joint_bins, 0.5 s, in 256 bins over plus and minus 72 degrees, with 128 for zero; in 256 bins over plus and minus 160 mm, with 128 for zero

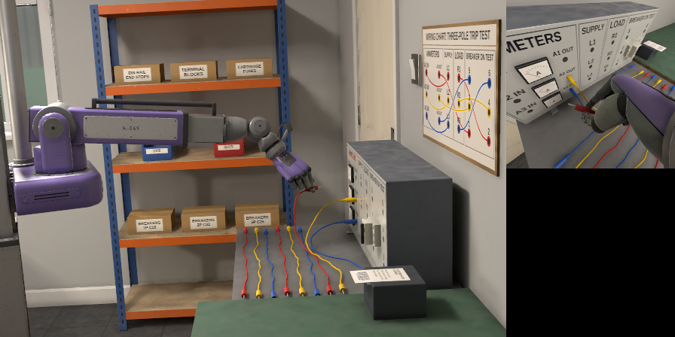R joints 10 84 85 -23 -50 89, 735 -158 962, 47 23 -85, 22 -97 -14, 0, tips 16 37 122, 16 59 122, 7 33 70, -8 29 64, -17 31 57. Torso joints 697. Base. Camera -71 -1974 1391, 32 93 -18, 94 -34 -5

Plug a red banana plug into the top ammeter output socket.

125 135 186 114 96 168 0 128 128 128 128 128 128 128 128 128 128 128 128 128 128 128 128 128 128 128
